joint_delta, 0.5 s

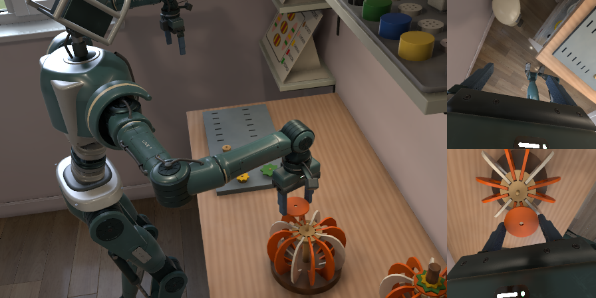R joints 86 95 -82 92 -89 94 86, 342 -575 1041, 0 1 -100, -100 -1 0, 67. L joints 108 64 -97 99 -81 98 -145, 453 343 1106, 0 0 -100, 0 -100 0, 110. Torso joints 451. Base. Camera -226 -1319 1902, 37 72 -59, 86 -50 -7

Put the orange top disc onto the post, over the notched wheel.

R495498502469499497529490 B500500500
